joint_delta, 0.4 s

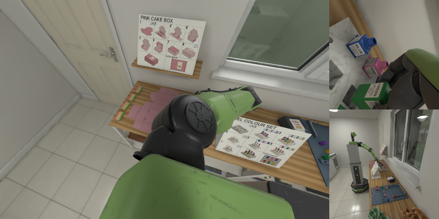R joints -64 46 56 -31 112, -238 -661 853, -53 -6 -85, 5 -100 4, 29, tips 16 25 124, 23 69 125, 6 69 125, -10 43 56. Torso joints 860. Base. Head -72 56. Camera 72 -68 1603, 17 -53 -83, -95 -31 0

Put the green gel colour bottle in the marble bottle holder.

R506497483529500485t501524493i499488497m500490497r500499501
